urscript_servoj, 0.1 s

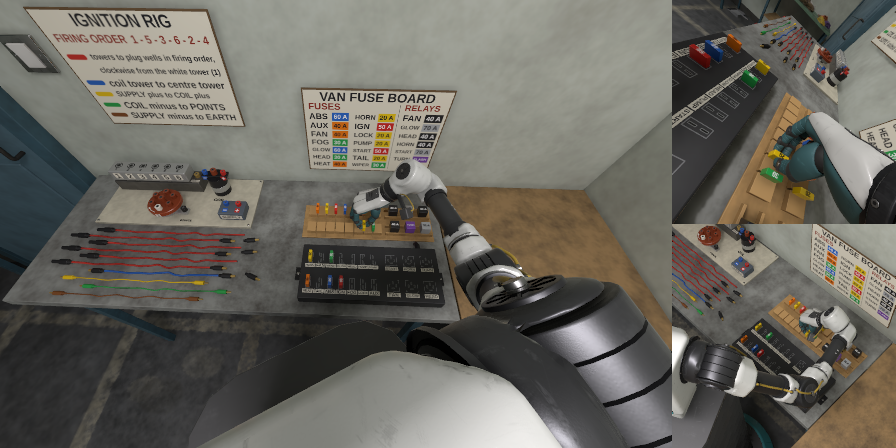R joints 15 34 64 -110 77 96, 447 -313 44, 0 0 -100, 46 89 0, 4, tips 15 36 125, 24 56 125, 6 56 126, -10 40 65, -21 39 58. Torso joints 448. Base. Head -25 55. Camera 57 -36 720, 52 -24 -82, -42 -91 0
servoj([0.2624, 0.5951, 1.1203, -1.9182, 1.3374, 1.6830])
rq_move(243)
set_thumb([0.015, 0.036, 0.125])
set_index([0.024, 0.056, 0.125])
set_middle([0.006, 0.056, 0.126])
set_ring([-0.010, 0.040, 0.065])
set_little([-0.021, 0.039, 0.058])
set_torso([0.448])
set_base([0.000, 0.000, 0.0000])
set_head([-0.4371, 0.9611])

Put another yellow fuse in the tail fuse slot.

servoj([0.2618, 0.5998, 1.1339, -1.9167, 1.3435, 1.6953])
rq_move(255)
set_thumb([0.017, 0.057, 0.116])
set_index([0.021, 0.046, 0.121])
set_middle([0.006, 0.046, 0.121])
set_ring([-0.010, 0.040, 0.062])
set_little([-0.020, 0.039, 0.055])
